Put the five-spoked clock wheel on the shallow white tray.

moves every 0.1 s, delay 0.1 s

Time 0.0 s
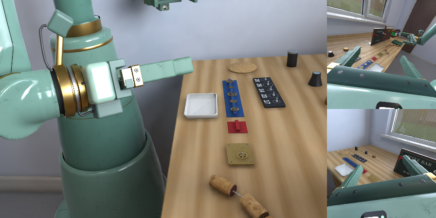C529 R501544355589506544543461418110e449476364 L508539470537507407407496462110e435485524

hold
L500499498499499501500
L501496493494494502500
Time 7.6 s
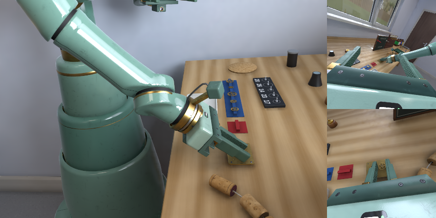C529 R534598372577563495493500400022e448506375 L509536466549499413413486452110e416507521

hold
R500500500500500500497
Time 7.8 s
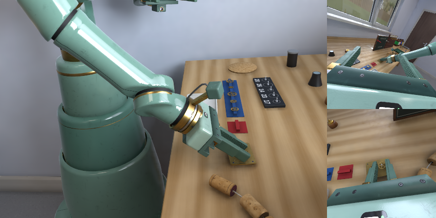C529 R535598372578562495493500400021e449506374 L509537466549499413413486452110e416507521

R500499501500500500497
R500499501500500500497
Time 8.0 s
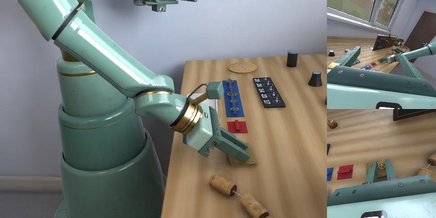C529 R535598372578563495493500400021e449506374 L509537466549499413413486452110e416507521

R500500500500500500497
R500500500500500500497
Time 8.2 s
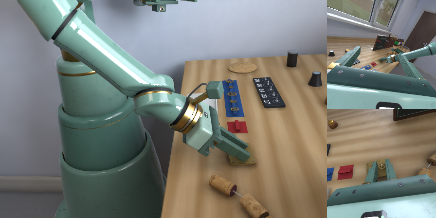C529 R535598372578563495493500400021e448506375 L509536466549499413413486452110e416507521

R500500500500500500497
R499500500500500500497
R500498500500500500497
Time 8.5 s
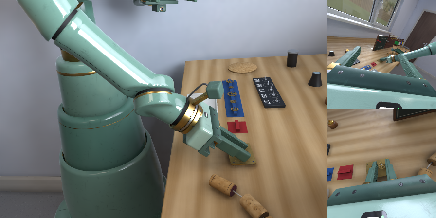C529 R535598372578563495493500400021e449506374 L509537466549499413413486452110e416507521

R500496501500500500497
R500494502500500501497
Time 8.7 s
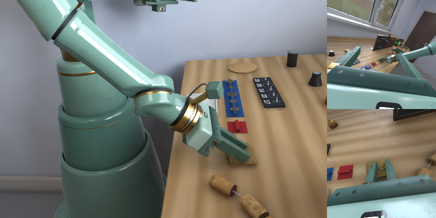C529 R535598372578562495493500400021e448506374 L509537466549499413413486452110e416507521

R500490501500500500497
R499488505500499500497
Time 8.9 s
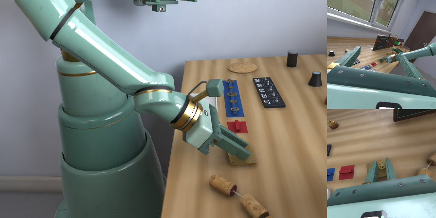C529 R535597372577563495493500400021e446506376 L509537466549499413413486452110e416507521

R498486511500497500497
R495486520500494500497
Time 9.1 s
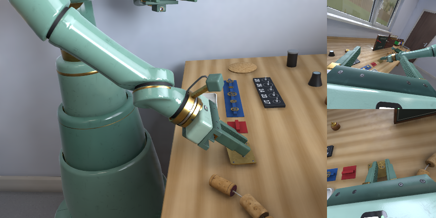C529 R534594373577563495494500400021e443507378 L509537466549499413413486452110e416507521

R493486529500490500500
R492488536500487499500
